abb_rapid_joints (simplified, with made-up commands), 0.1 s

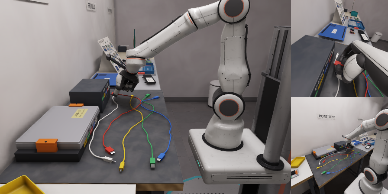R joints 18 -1 125 -69 45 117, 551 -270 37, 44 -6 -90, -12 -99 0, 5, tips 25 48 155, 25 83 157, 9 64 89, -14 61 79, -31 59 72. Torso joints 314. Base. Camera 411 783 417, -2 -94 -35, -100 2 0
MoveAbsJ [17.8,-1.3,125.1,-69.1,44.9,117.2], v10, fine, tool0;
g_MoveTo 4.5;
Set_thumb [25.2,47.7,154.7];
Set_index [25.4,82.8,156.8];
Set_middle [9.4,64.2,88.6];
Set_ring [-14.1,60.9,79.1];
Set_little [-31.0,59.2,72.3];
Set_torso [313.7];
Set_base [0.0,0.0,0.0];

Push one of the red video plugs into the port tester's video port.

MoveAbsJ [17.9,-1.2,124.9,-68.7,44.7,116.3], v20, fine, tool0;
g_MoveTo 0.0;
Set_thumb [26.2,55.4,151.5];
Set_index [26.9,74.8,152.7];
Set_middle [9.4,64.3,88.7];
Set_ring [-14.3,61.4,78.7];
Set_little [-30.3,58.9,73.2];
Set_base [0.1,0.1,0.0];
